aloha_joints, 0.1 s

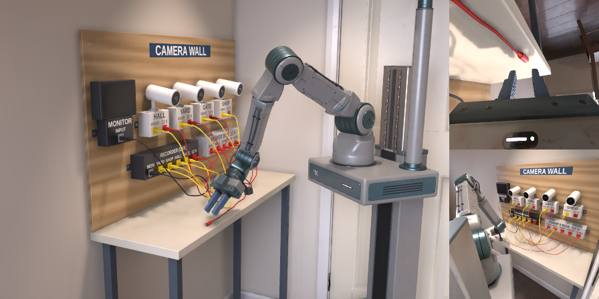R joints -16 56 -30 124 -41 -58 29, 596 -2 50, 68 29 -67, -38 92 1, 27. Torso joints 538. Base. Camera 1076 1418 542, -34 -92 -19, -94 35 0
[-0.287, 0.972, -0.518, 2.165, -0.716, -1.010, 0.509, 0.24, 0.538, 0.000, 0.000, 0.000]

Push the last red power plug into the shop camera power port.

[-0.279, 1.012, -0.504, 2.131, -0.703, -1.019, 0.498, 0.24, 0.538, 0.000, 0.000, 0.000]
